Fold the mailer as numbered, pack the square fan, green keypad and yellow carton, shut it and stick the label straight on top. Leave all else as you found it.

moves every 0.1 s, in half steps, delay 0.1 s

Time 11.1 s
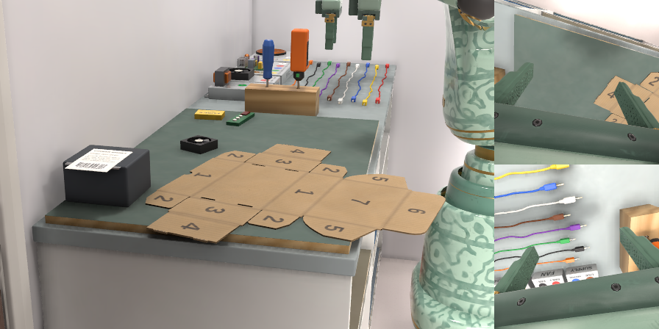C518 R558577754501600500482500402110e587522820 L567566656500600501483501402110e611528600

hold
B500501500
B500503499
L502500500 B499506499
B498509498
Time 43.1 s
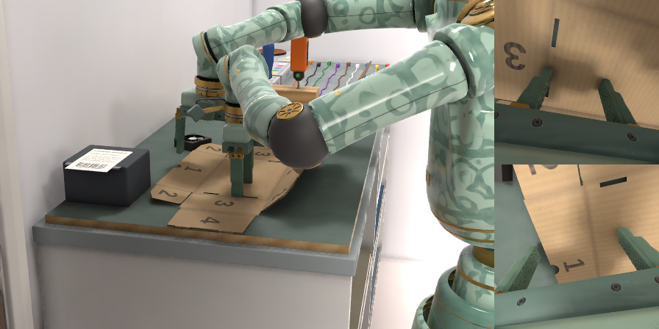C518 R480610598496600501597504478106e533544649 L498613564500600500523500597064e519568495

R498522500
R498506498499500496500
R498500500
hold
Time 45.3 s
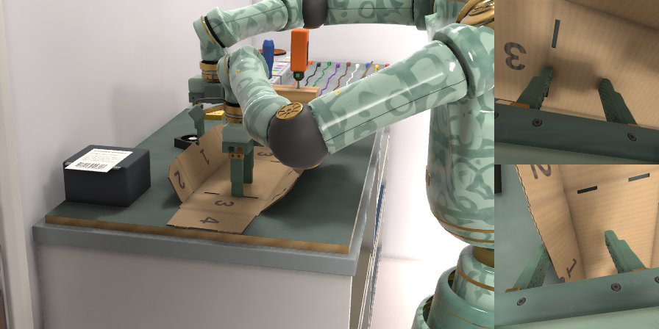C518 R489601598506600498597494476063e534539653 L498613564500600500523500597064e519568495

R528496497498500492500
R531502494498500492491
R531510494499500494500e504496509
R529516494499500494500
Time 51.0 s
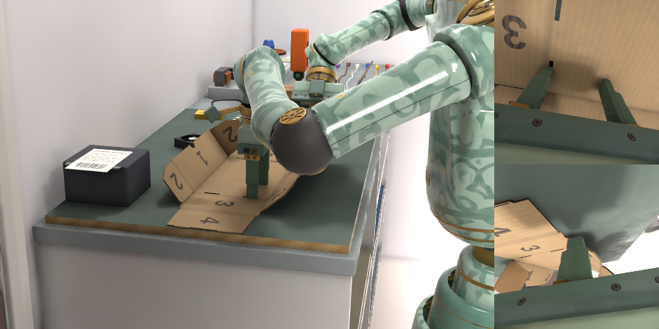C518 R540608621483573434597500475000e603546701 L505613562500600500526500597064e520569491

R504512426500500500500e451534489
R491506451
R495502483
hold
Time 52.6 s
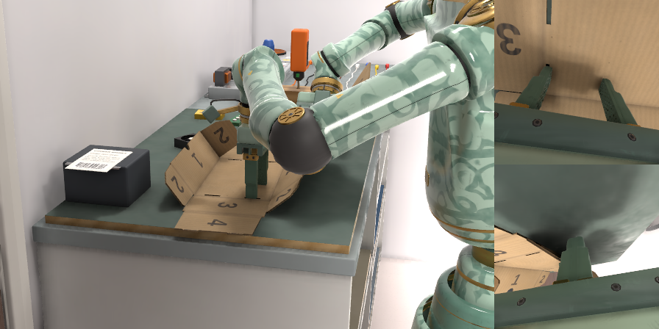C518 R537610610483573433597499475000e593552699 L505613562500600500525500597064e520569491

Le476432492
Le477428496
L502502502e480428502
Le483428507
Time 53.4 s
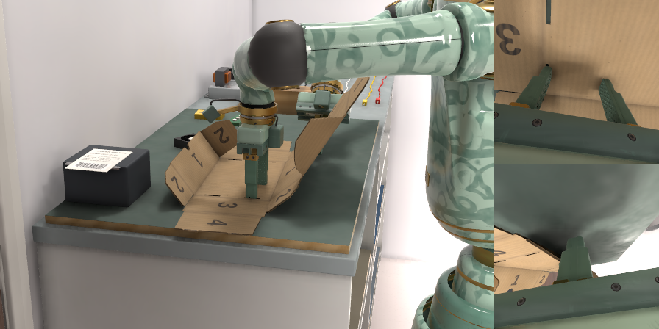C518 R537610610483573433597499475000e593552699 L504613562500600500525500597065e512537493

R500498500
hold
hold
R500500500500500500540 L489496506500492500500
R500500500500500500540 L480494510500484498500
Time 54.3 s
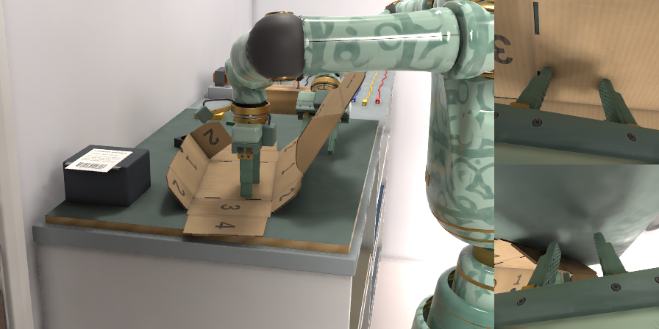C518 R537610610483573433597500475031e593552699 L501613563500600500518500598064e512537495

R473488507502488500500
R470490504
R470496504499498496500
R470500504499498494500
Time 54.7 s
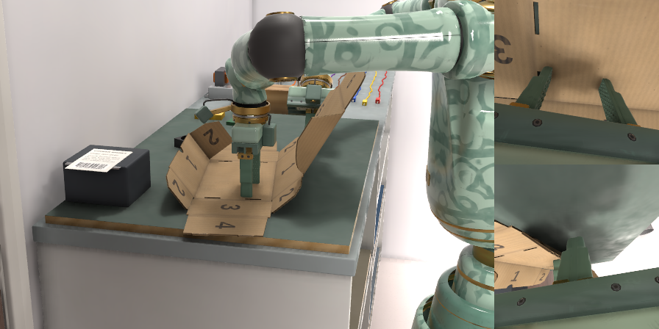C518 R532607612488573433598500483000e589552698 L501613563500600500518500598064e512537495

R480500504499498496500
hold
hold
hold
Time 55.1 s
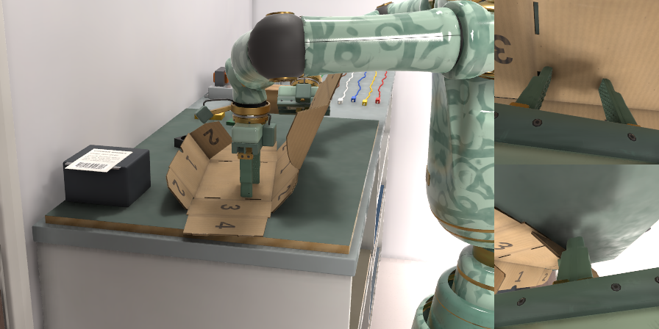C518 R529607612491573433599498484000e586553697 L501613563500600500518500598064e511537495

R485494505500490498500 L498524500
R469486508499480496500 L498526500
R458480502498482490500
R456480494499490486500
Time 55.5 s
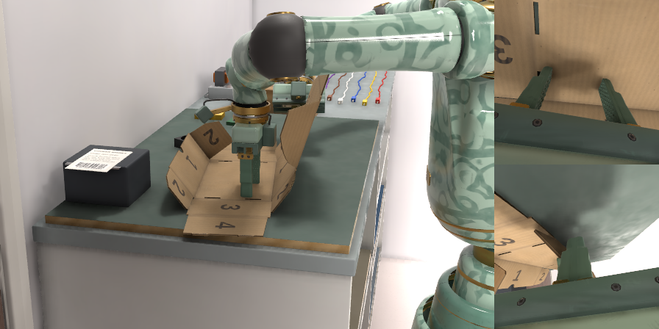C518 R525605613499573432600496493000e580554695 L501613563500600500518500598064e511537495

R454484484503494483500
R455490476509494482500
R459498467522494486500
R466506460535494489500
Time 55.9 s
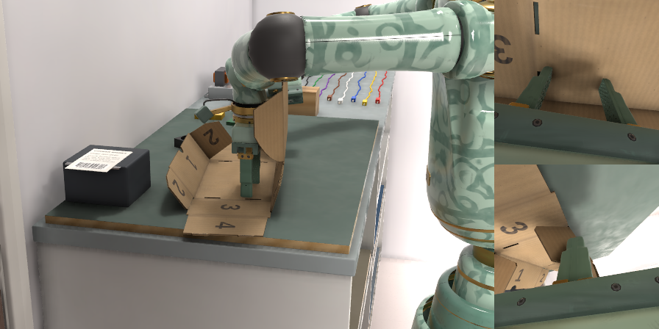C518 R517602611510574434599485498000e569554690 L501613563500600500518500598064e511537495

R479512453545496491500
R489518435554496494500e406456423
R498518447553498498500
R508520460545498499500
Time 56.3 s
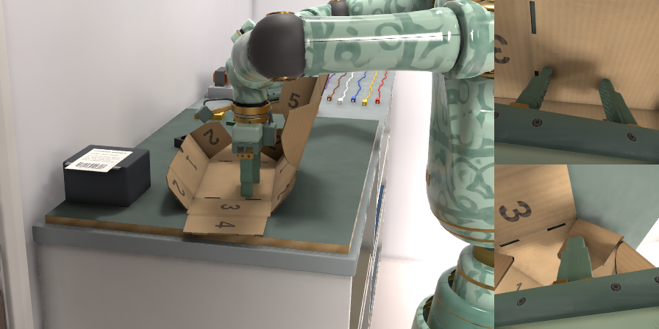C518 R512604602518589459598479498000e551548677 L502613564500600500518500598065e511537495

R514522469531498500500 L497526494500498500500
R514518477518500501500
R502502500
R486484523497502505500
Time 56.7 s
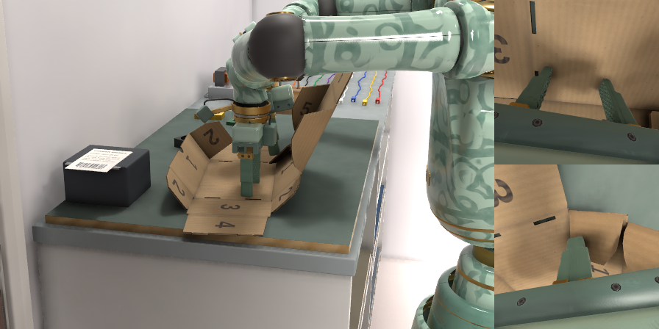C518 R515607595519596481598479494000e542543666 L502613564500600500518500598065e511537495

R483480540491502508500
R489484549493502507500
R502492551498502511500
R511498547502502512500
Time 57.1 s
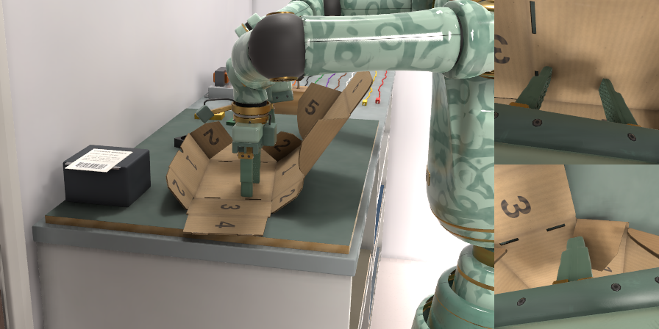C518 R513603604513596477599485494000e549542676 L502613564500600500518500598065e511537495

R510500531
R502500510502500502500
hold
hold
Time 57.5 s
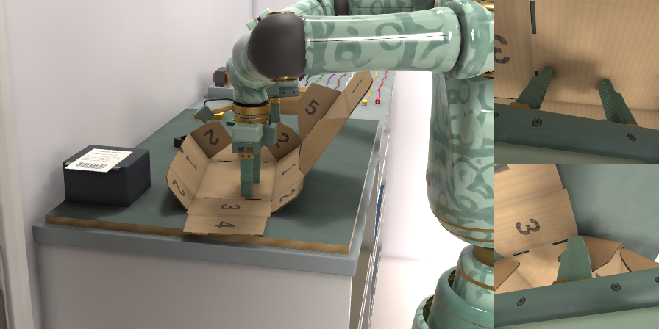C518 R515603609508597478599490493000e552541679 L502613564500600500518500598065e511537495

hold
hold
R477484527484498493500 L489508488500488500500
R461464552469494488500 L480492483500480500500
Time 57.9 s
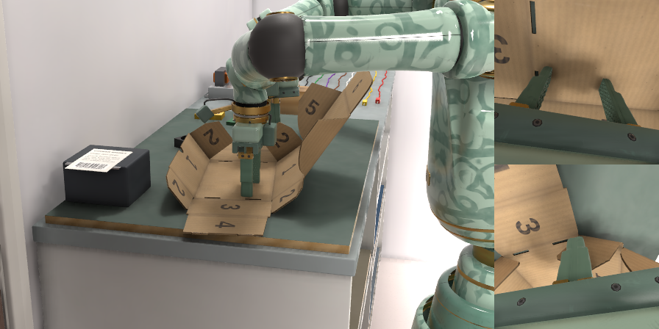C518 R515603609509597477599489494000e553541680 L502613564500600500517500598064e511537495

R477450549462478495500 L461488489500484500500
R507440527465460507540 L451494499
R532442508472448516540 L466514503
R544448494478444523540 L486528501
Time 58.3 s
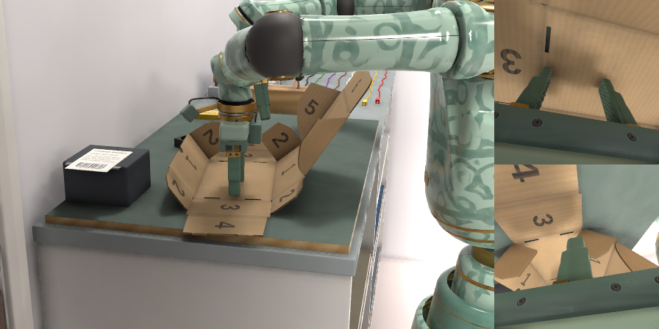C518 R512591618517588456598490518021e561542687 L493612562500600500508500600064e511538495

R548450487479442527500 L496522499
R548452487479440527500
R546452487481440526500
R546456487480442524500
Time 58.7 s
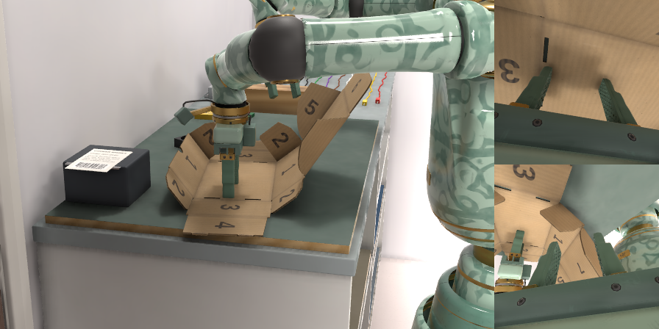C518 R523580616521584450580515558045e566541690 L492613562500600500508500600064e512538496

R541480480483454520500
R533508471488468512500
R524532467495484505500
R514544469498494500460
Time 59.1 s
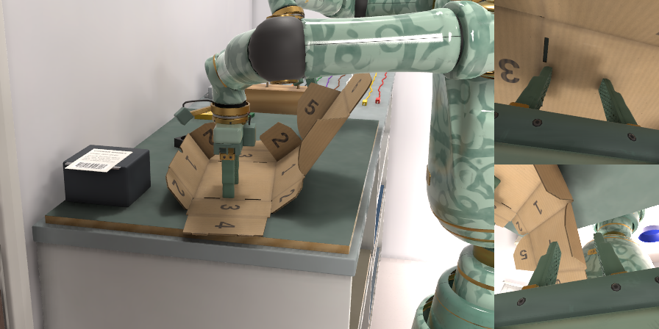C518 R532577611525582449556531577045e567545690 L492613562500600500508500600064e511538496

R505530483500500500460
R499510494500502500475
R498502500
hold
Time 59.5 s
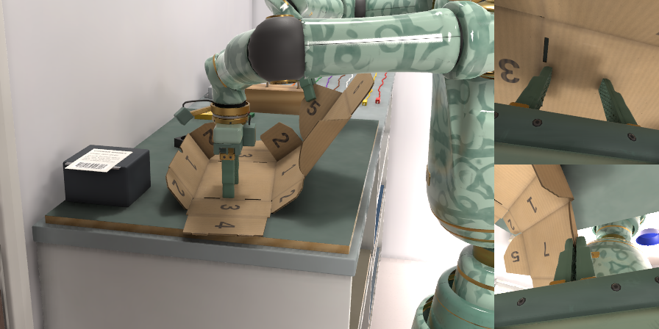C518 R534582607524582448555532577002e567547690 L492613562500600500508500600064e511538496

hold
R494502503499502496500
R487498507491514483500
R480496510483528473500
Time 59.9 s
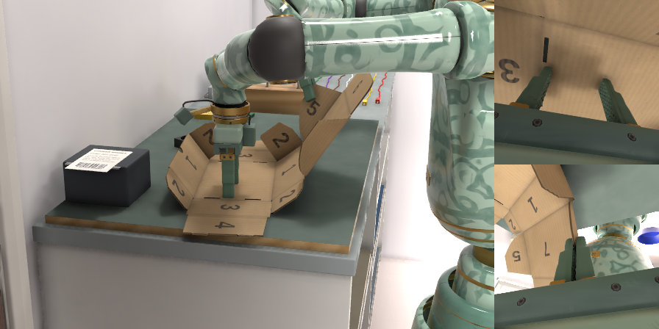C518 R533582608526579445560532573002e568548690 L492613562500600500508500600064e511538496

R474492513477536468500
R474492513477536466500e523504512
R478494510477538466500
R482496510479538467500
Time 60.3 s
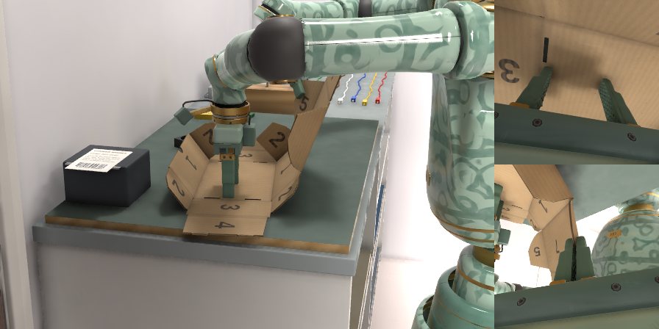C518 R528580610525562425585524548002e573549693 L492613562500600500508500600064e511538496

R481496508477538468500
R481496508477540468500
R483496505480540471500
R487496505483542475500
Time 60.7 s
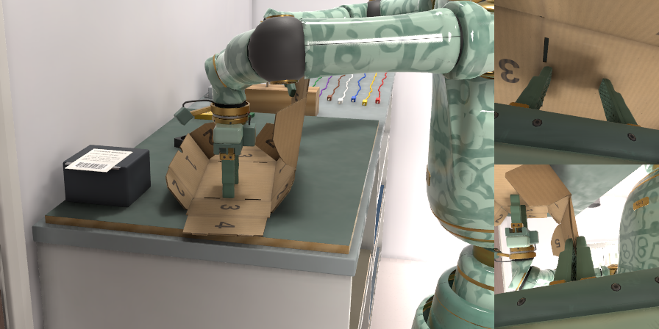C518 R525579611514547413597509521003e578551695 L492613562500600500508500600064e511538496

R487498505485544476500
R489498504486546478500
R490498500484556479500
R490496500484568479500
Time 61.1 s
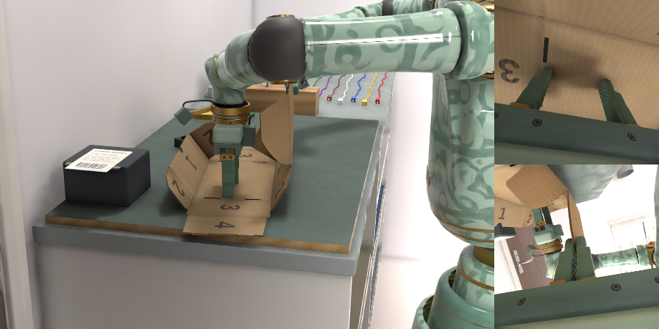C518 R523577612486537408598490481003e592549699 L492613562500600500508500600064e511538496

R493498497487570484500
R495500497491558494500
R502504500495518507500
R507510505499480518500
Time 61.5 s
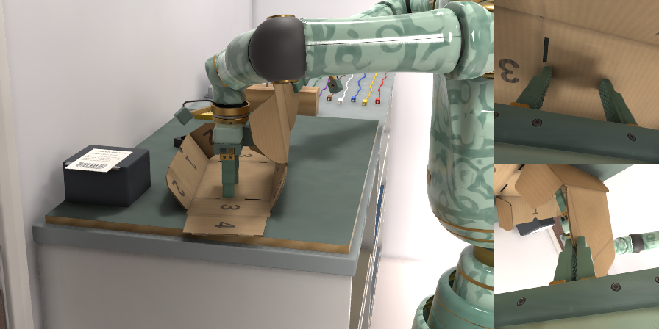C518 R523576611456533417584482449003e601544701 L492613562500600500508500600064e511538496

R509512506501464524500e491516498
R512514508503462526500e483510497
R513514506509462527500e481512496
R513512504512464530500e481514496
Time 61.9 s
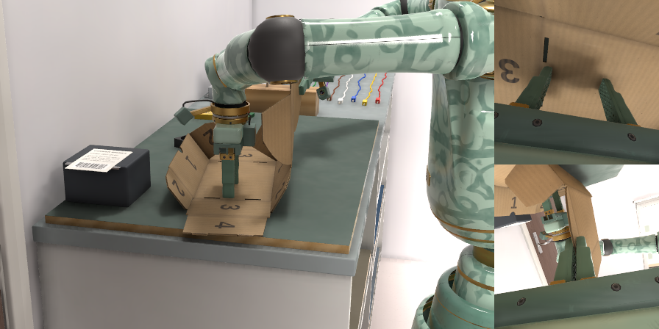C518 R527578611475527407596498473002e600547701 L492613562500600500508500600064e511538496

R513514504514464530500
R513514504516462531500
R515514501521456535500
R514514499525452536534
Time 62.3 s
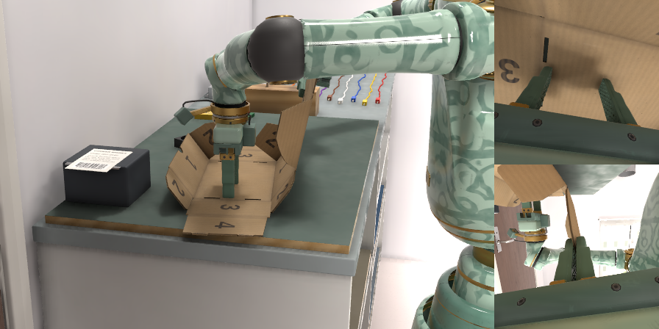C518 R530579611495531405598521502002e595550700 L492613562500600500508500600064e511538496

R508510500519468525500
R502506500508488511500
R498502500
R496500503
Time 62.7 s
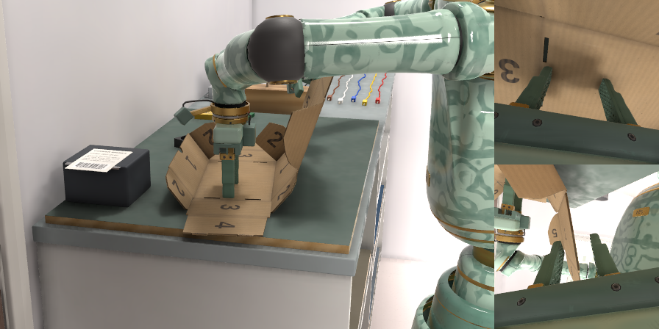C518 R533581611507540409591534523036e590552698 L492613562500600500508500600064e511538496

R494490522
R492482544
R492478554e523502504
R495484540e516518499
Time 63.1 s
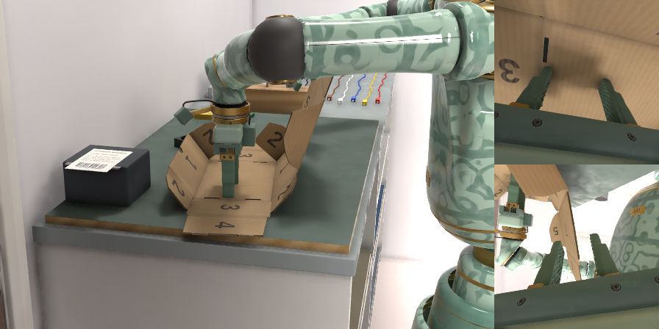C518 R532577619507541409591535523036e593551699 L492613562500600500508500600064e511538496

hold
hold
hold
R468510504526514487464
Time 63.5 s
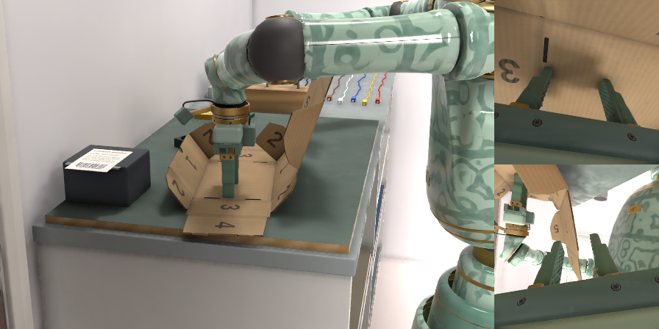C518 R532576621507541409591534523036e594552699 L492613562500600500508500600064e511538496

R443520511552530474500
R433522513562536472500
R435520511564534473540
R435520502566534475540
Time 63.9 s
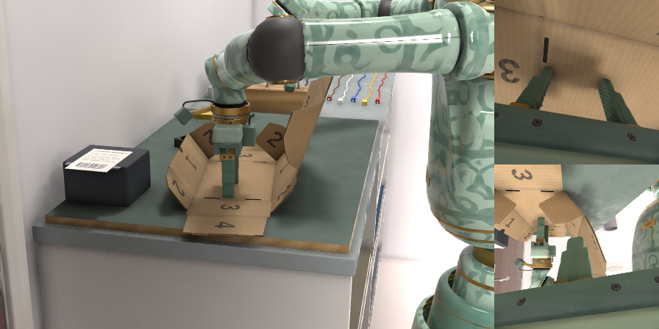C518 R521580623501570429599511512000e586551698 L492613562500600500508500600064e511538496

R437522490565532479540
R443522466565526489540
R450522442563516500540
R455520427560508505540
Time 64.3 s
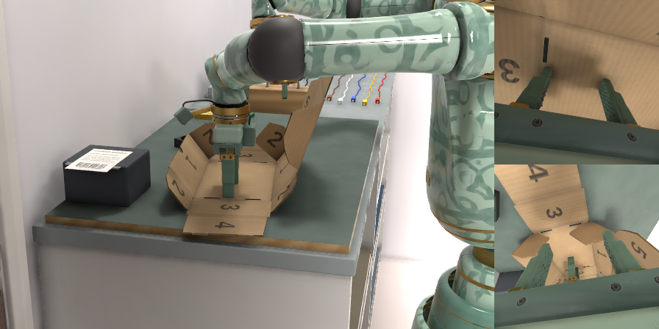C518 R509585619499595470600498493080e563545688 L492613562500600500508500600064e511538496

R462518428552506506530
R477512454532504506500
hold
hold
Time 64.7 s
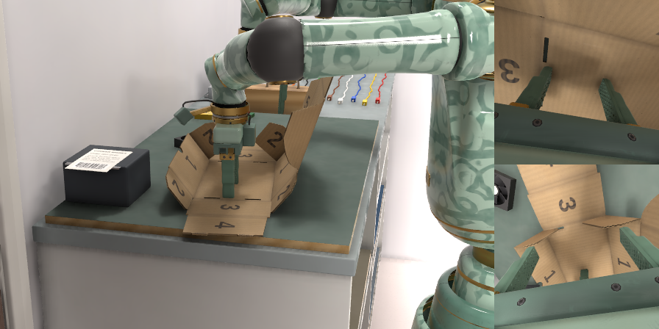C518 R503587607495600501599505489110e543537668 L492613562500600500508500600064e511538496

hold
hold
hold
hold
R498504498
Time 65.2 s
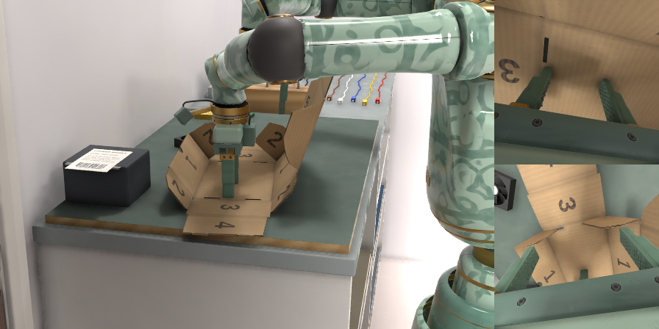C518 R503587607495600500599505489110e543537668 L492613562500600500508500600064e511538496

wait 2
R496502501
hold
R496512503502496498500
R494530503502492498500
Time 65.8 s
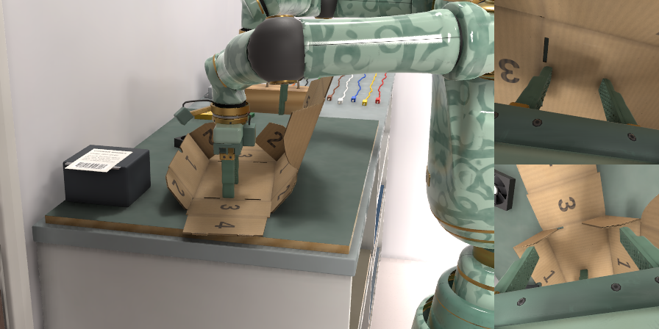C518 R503588607495600500599505490110e543537668 L492613562500600500508500600064e511538496

R493534503501492504500
R494524501501496514500
R488512502501500516500
R476508503
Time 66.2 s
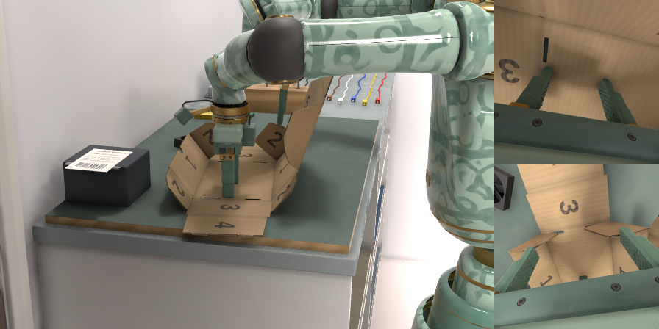C518 R502593607489599501599511494110e544541669 L492613562500600500508500600064e511538496

R468512502501500504495
R466516503501500504500
R474520501500500498500
R486524501499500484500
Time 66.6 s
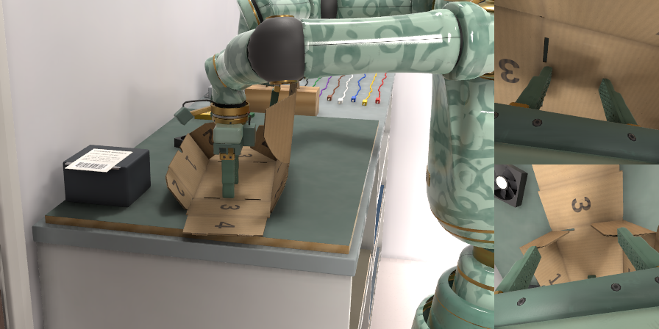C518 R497593608487599501599513494104e543542668 L492613562500600500508500600064e511538496

R496526499499500482492
R502522498501502494500
R505522495500502502483
R505524493
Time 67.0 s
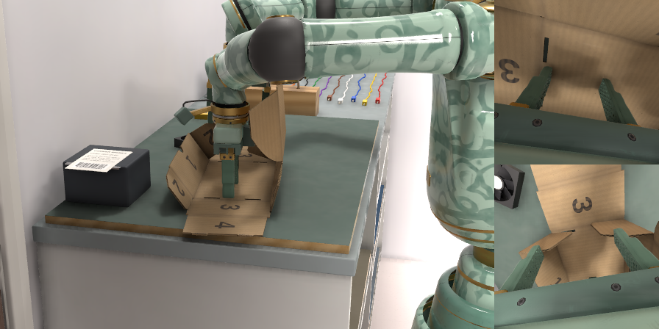C518 R496595608495600501600505494095e541542665 L492613562500600500508500600064e511538496

R505524495500500500485
R507526495
R505526495499500496487
R505530493499500494500
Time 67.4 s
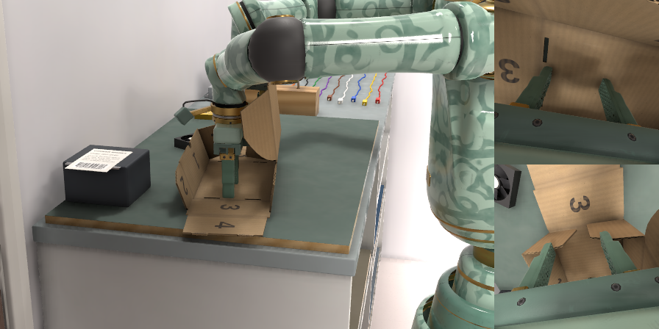C518 R497596607493600501600507494061e541543666 L492613562500600500508500600064e511538496

R503528493500500492483
R505532493500502488500
R501524496500502488500
hold
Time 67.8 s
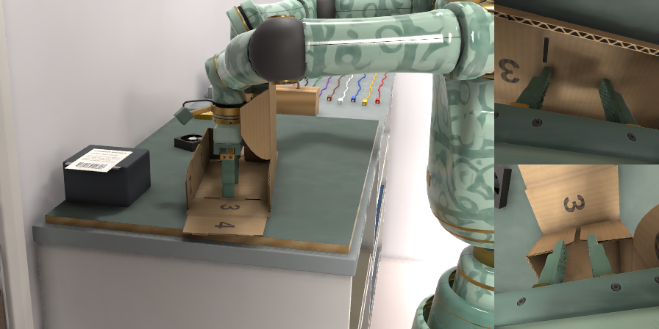C518 R498598605498600500600502493028e540544664 L492613562500600500508500600064e511538496

hold
R498522500 L493486497
L491452496500500498460e501462494
L488424492501500496460
